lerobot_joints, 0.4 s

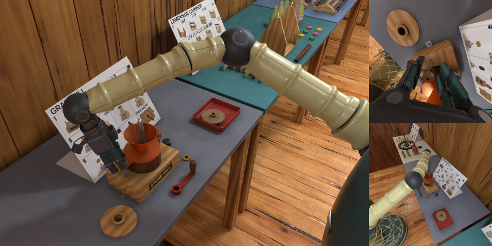R joints 115 11 58 68 -52 -94 12, 839 -9 145, -26 -17 -95, 55 -83 -1, 39. Torso joints 557. Base. Camera 398 615 903, 25 -73 -63, -95 -33 0
{"j1.pos": 115.0, "j2.pos": 10.8, "j3.pos": 57.7, "j4.pos": 67.6, "j5.pos": -52.0, "j6.pos": -94.3, "j7.pos": 11.7, "grip.pos": 35, "t1.pos": 557.0, "forward.pos": 0.0, "left.pos": 0.0, "turn_left.pos": 0.0}

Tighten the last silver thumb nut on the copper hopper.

{"j1.pos": 117.0, "j2.pos": 12.5, "j3.pos": 61.1, "j4.pos": 79.6, "j5.pos": -68.0, "j6.pos": -90.2, "j7.pos": -30.5, "grip.pos": 31, "t1.pos": 556.7, "forward.pos": 0.0, "left.pos": 0.0, "turn_left.pos": -0.1}
